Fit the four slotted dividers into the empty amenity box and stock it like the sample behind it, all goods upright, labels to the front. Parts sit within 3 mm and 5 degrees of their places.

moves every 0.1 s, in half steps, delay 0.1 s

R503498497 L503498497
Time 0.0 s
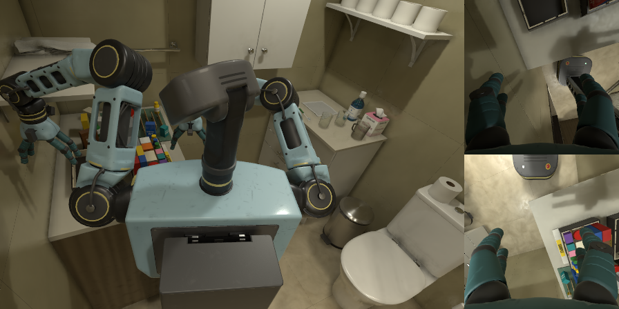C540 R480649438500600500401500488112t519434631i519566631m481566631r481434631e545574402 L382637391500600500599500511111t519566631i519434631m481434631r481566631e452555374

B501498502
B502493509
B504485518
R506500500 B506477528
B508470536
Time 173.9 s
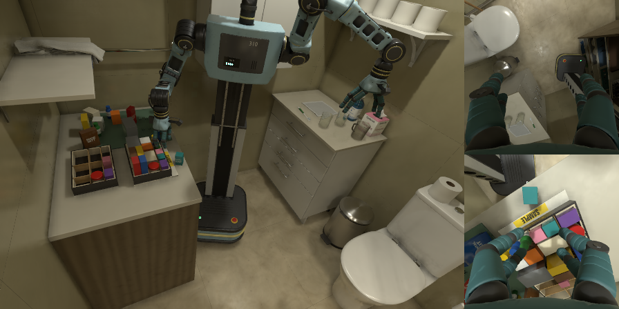C540 R444678476500600500494500400051t519466631i519533631m481533631r481467631e440632552 L639601459500600500400500500111t519566631i519434631m481434631r481566631e572519483

hold
hold
hold
R506494503500500504500t500501500i500498500m500498500r500502500
R511492507501500510500t500505499i500492499m500493499r500508499
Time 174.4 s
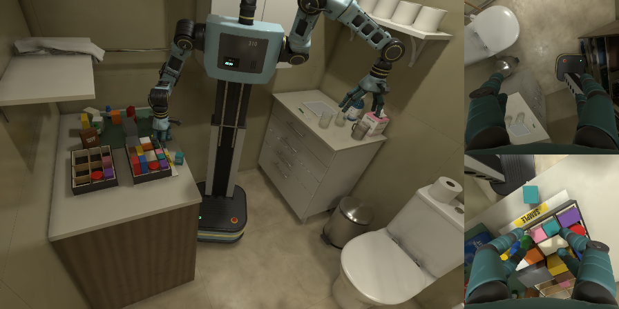C540 R444678476500600500494500400051t519466631i519533631m481533631r481467631e440632552 L639601459500600500400500500111t519566631i519434631m481434631r481566631e572519484

R523500511502500520500t500502500i500497500m500497500r500503500
R535512514503500529500t500505499i500492499m500492499r500508499
R543524513502500536500t500501500i500501500m500501500r500499500
R549530514501500538500
R548532516501500540500t500499501m500503501
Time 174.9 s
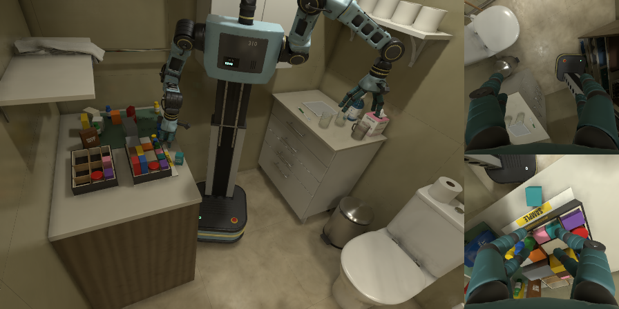C540 R449680479481598501494500400041t519471630i519528631m481528630r481472631e440632552 L639601460500600500400500500111t519566631i519434631m481434631r481566631e572519484

R546532516501500538500
R540530515502500534500
R533530512501500528500
R523528509502500520500
R513526506
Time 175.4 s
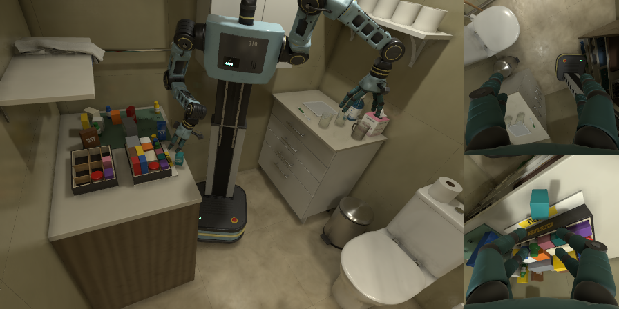C540 R458688481455589503494500400044t519470631i519530631m481530631r481470631e446636547 L639601460500600500400500500111t519566631i519434631m481434631r481566631e572519484

R506518503
R502510502500500500500
hold
hold
hold
R500510504
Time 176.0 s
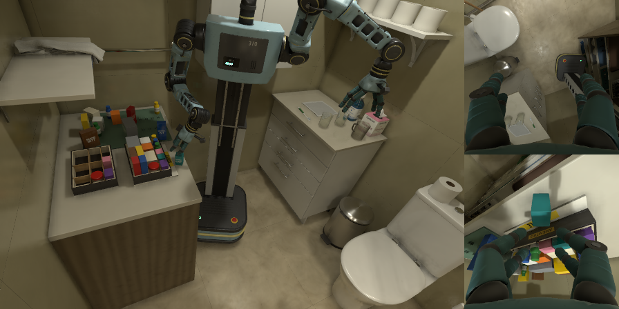C540 R459690482453588503494500400044t519470631i519530631m481530631r481470631e447637546 L639601460500600500400500500111t519566631i519434631m481434631r481566631e572519484

R500524504
R500538504
R500544502
R500540502
R500530502
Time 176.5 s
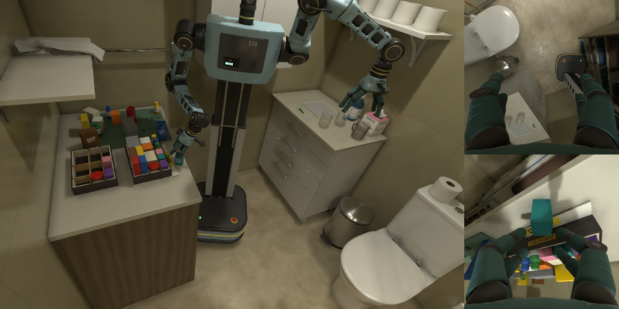C540 R459697482453588503494500400044t519470631i519530631m481530631r481470631e448637546 L639601460500600500400500500111t519566631i519434631m481434631r481566631e572519484

R500518502
hold
hold
hold
Rt500505500i500495501m500495500r500505501
Ri500490501r500510501
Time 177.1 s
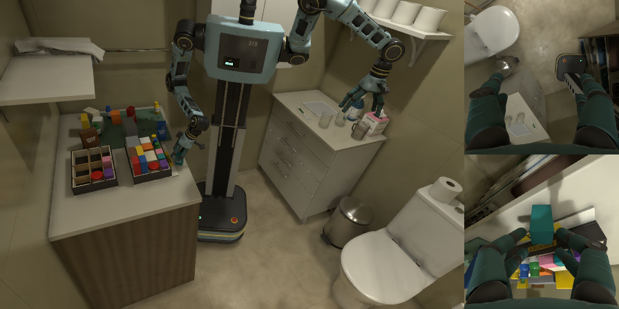C540 R459700482453588503494500400042t519471631i519529631m481529631r481471631e448637546 L639601460500600500400500500111t519566631i519434631m481434631r481566631e572519484

Rt500505500i500494500m500495500r500505500
Rt500505500i500494500m500495500r500506500
Rt500506500m500494500
Rt500502499i500497499m500498499r500503499
Rt500503498i500491497m500494498r500507498
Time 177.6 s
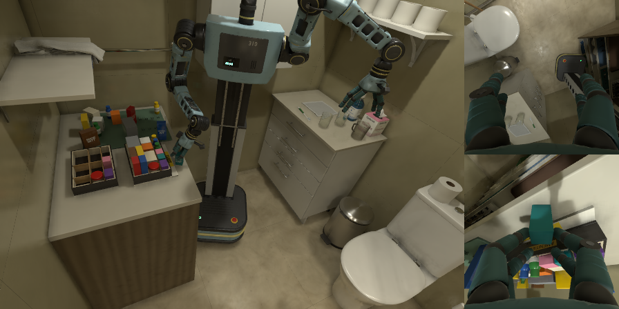C540 R459700482453588503494500400030t519477631i519523632m481522631r481479631e448637546 L639601460500600500400500500111t519566631i519434631m481434631r481566631e572519484

Rt500506497i500486495m500491496r500511496
Rt500508498i500486496m500490497r500511497
Rm500492498
R498496502t500508498
R496482502498500502500m500498500
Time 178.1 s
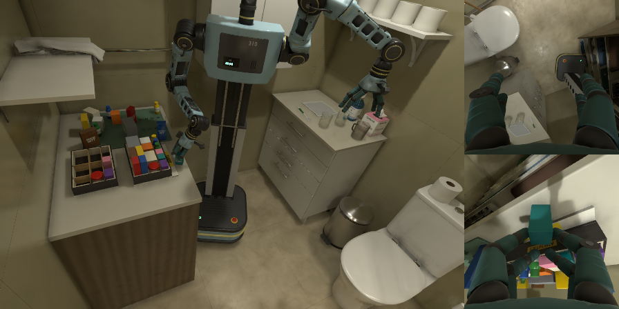C540 R459700482453588503494500400028t519477631i519521631m481512628r481490628e448637546 L639601460500600500400500500111t519566631i519434631m481434631r481566631e572519484

R492460501494502501500
R486434498490502503500
R479412491488502503500
R471406472486506502500
R462412451484512502500
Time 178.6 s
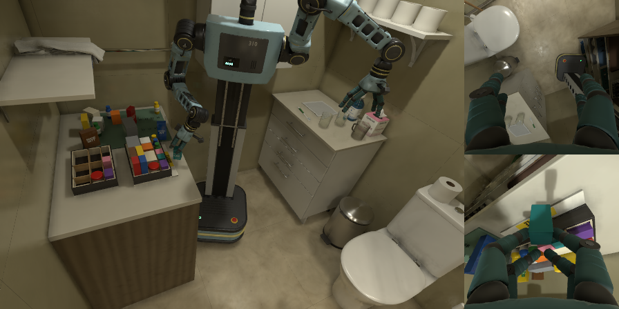C540 R457688481452588498493494400028t519477630i519521631m481511628r481491628e445636548 L639601460500600500400500500111t519566631i519434631m481434631r481566631e572519484

R455436420486522500500
R452460397486528498500
R450480381488532499500e521528394
R450488377488534499500
R448492377488534499500
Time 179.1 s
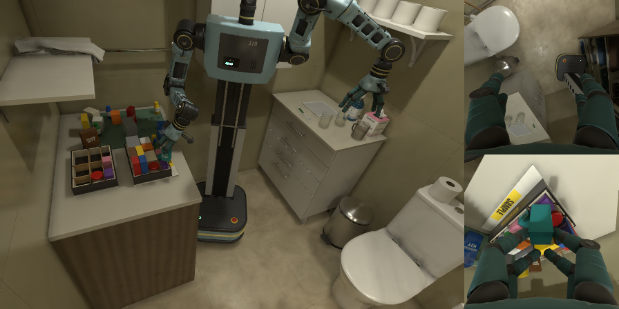C540 R447677461453588498475485404028t519477630i519521631m481511628r481491628e447640536 L639601459500600500400500500111t519566631i519434631m481434631r481566631e572519484

R446494383488534499500
R434494393490538499500
R420492410492542499500
R402492442494546499500
R388492474498550498500
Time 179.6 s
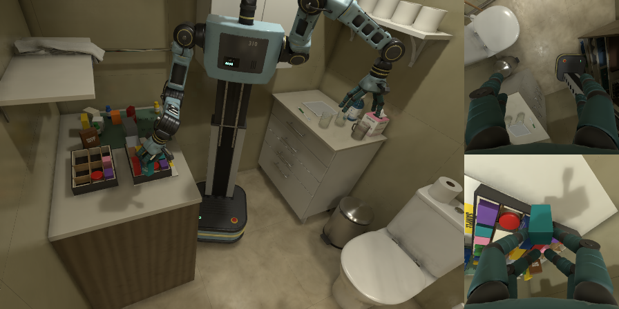C540 R431676436455589508446480419028t519477630i519521631m481511628r481491628e450640508 L639601459500600500400500500111t519566631i519434631m481434631r481566631e572519484

R380494512500548498500
R378494542504546497500
R379496564506542497500
R384496573509540495500
R391502569511536493500
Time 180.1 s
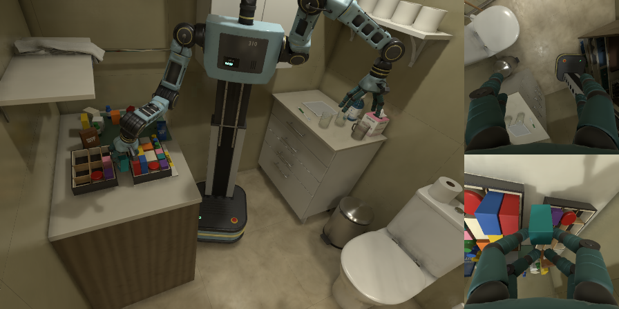C540 R406675444463589525421484441028t519477630i519521631m481511628r481491628e443637504 L639601460500600500400500500111t519566631i519434631m481434631r481566631e572519484

R400508558511532491500
R414516542513524490500
R432524526514516488500
R454526513514510488500
R473520505509504491500
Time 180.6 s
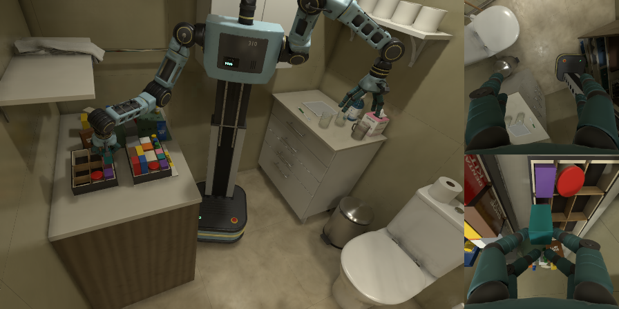C540 R388679453477589540411497455028t519477630i519521631m481511628r481491628e435632500 L639601459500600500400500500111t519566631i519434631m481434631r481566631e572519484

R488510501
hold
R502500502500500500500
hold
hold
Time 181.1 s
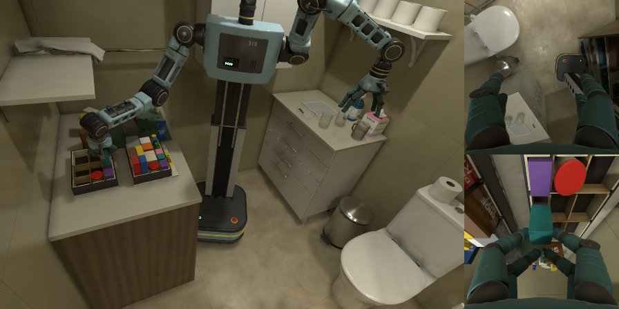C540 R387681453479588542410500455028t519477630i519521631m481511628r481491628e434630498 L639601460500600500400500500111t519566631i519434631m481434631r481566631e572519484

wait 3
R502500500500498500500
R502502500498498500500
R502506500
R502510500
R502516502
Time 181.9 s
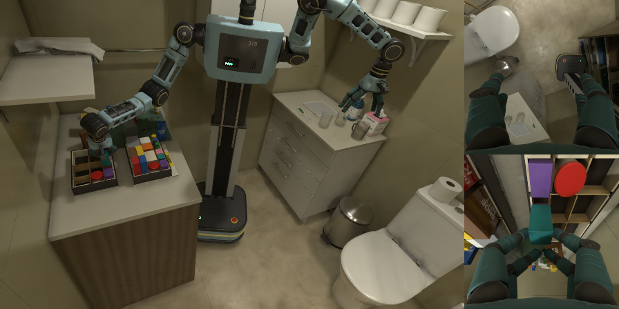C540 R387682452479589541411500455028t519477630i519521631m481511628r481491628e434630498 L639601460500600500400500500111t519566631i519434631m481434631r481566631e572519484

R502520502
R500524504
R499526506
R499524506
R502520504
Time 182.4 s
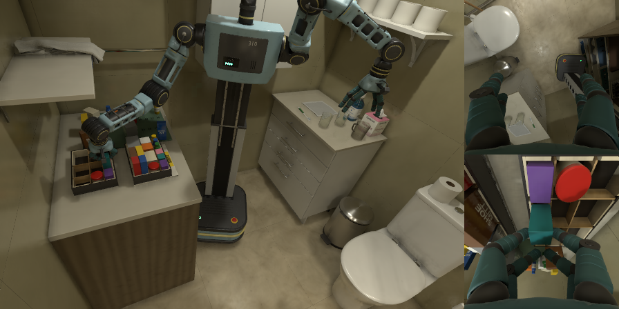C540 R386686453479589541411500455028t519477630i519521631m481511628r481491628e434630497 L639601460500600500400500500111t519566631i519434631m481434631r481566631e572519484

R502520502
R502522500
R502530500
R502536500
R502536500
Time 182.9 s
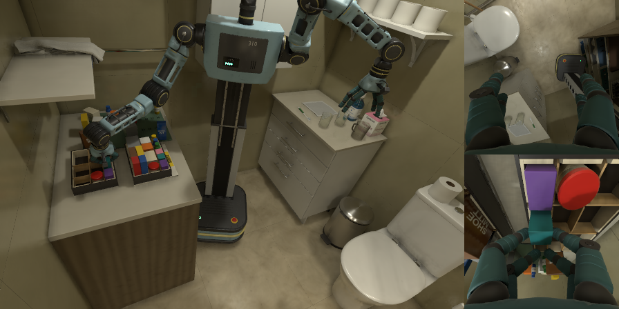C540 R386692453479589541411500455028t519477630i519521631m481511628r481491628e435630496 L639601460500600500400500500111t519566631i519434631m481434631r481566631e572519484

R502532500
hold
R502508502
hold
hold
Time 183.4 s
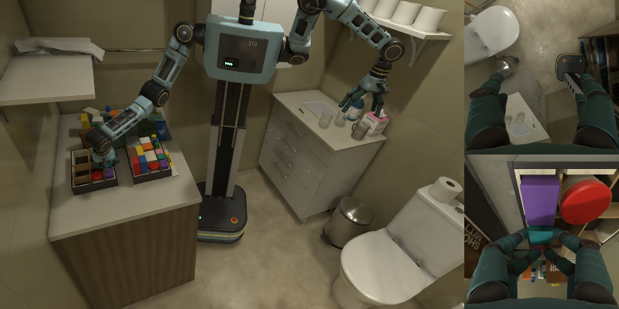C540 R387698452479589541411500455028t519477630i519521631m481511628r481491628e435629494 L639601460500600500400500500111t519566631i519434631m481434631r481566631e572519484

hold
R502500502t500504499i500493498
Rt500501500i500501500
Rt500498500i500502500m500502500r500498500
R500496502t500496500i500504500m500505500r500495500
R500490502t500489500i500510500m500517502r500482502
